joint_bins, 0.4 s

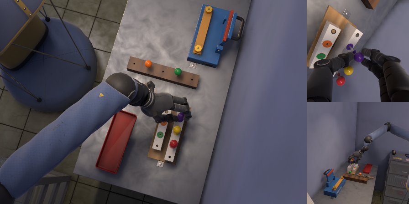R joints 105 21 -110 111 -56 -28 125, 827 76 916, 59 22 -78, 45 72 54, 17, tips 0 -21 176, 15 18 178, -15 20 178. Torso joints 610. Base. Camera 871 -126 2225, -11 14 -98, 81 59 -1

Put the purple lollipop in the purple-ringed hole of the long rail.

129 129 127 128 131 129 125 28 128 121 130 128 133 130 128 135 130 128 128 128 128
